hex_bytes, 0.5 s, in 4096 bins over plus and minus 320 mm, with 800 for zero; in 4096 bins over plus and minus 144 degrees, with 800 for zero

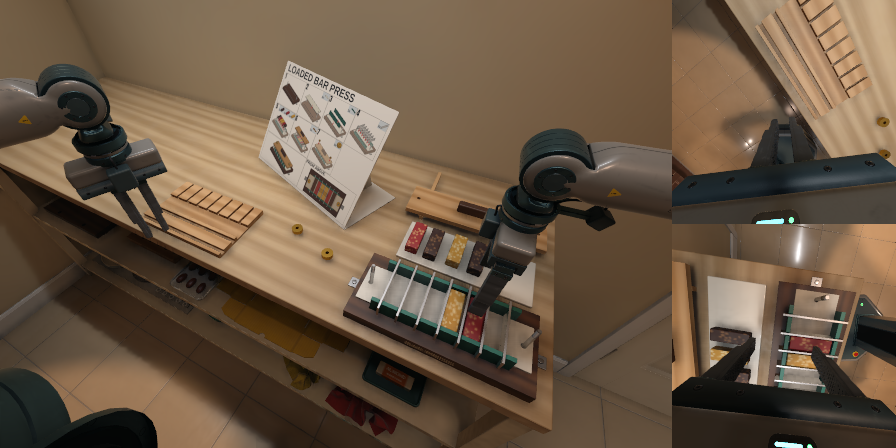R 270 478 313, 0 100 -1, -47 -1 -88, 104. L -360 437 419, 0 100 0, 80 0 60, 20. Base. Camera 562, 0 72 70, 100 0 0

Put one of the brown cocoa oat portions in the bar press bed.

7CE5D584E7FC7FE810303800800800800800800D87800800800
